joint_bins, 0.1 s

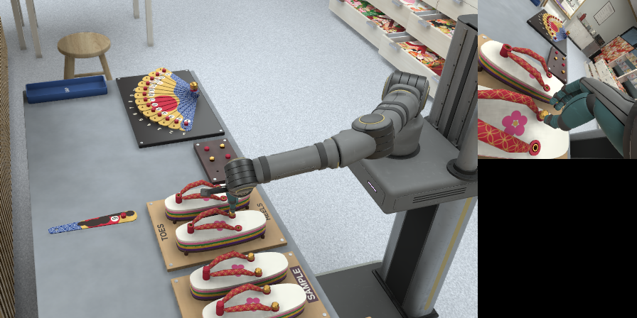R joints -49 85 -74 57 39 90 107, 540 64 81, -1 -4 -100, -33 -94 4, 19, tips 13 24 105, 20 55 106, 5 55 105. Torso joints 590. Base. Camera 884 1031 984, -28 -75 -60, -95 31 5

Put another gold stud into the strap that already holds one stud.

122 125 123 151 129 114 111 59 128 128 128 128 128 128 128 128 128 128 128 128 128
